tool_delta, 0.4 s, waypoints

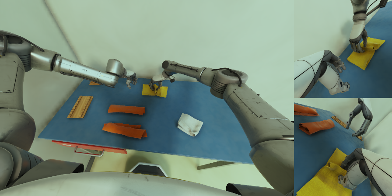R 72 589 587, -2 100 0, -100 -2 10, 17, tips 17 38 131, 24 69 134, 7 73 134, -12 72 131. L -110 505 543, -1 100 -1, -46 -1 -89, 39, tips 14 -23 134, 25 -78 135, 7 -78 136, -12 -79 132. Base. Head 6 50. Camera 736, 0 77 64, 100 0 0

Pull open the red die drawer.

R500502501500500500497t499500501i500498501m500498500r500495500 L500500500t500500500i500501500m500500500r500500500 B500500500 E500500
